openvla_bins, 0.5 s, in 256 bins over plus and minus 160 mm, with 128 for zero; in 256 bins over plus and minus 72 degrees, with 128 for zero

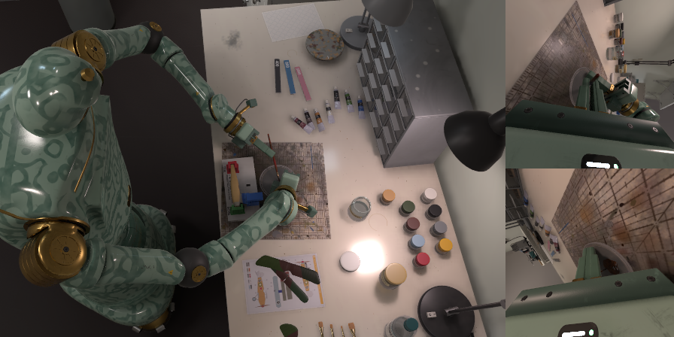R 116 34 1473, 21 -34 92, -23 89 38, 0. L 52 -47 1459, 76 60 24, 19 14 -97, 4. Base. Camera 1354, 3 -44 -90

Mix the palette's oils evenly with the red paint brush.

128 128 128 128 128 128 0 126 130 127 128 128 128 0 128 128 128
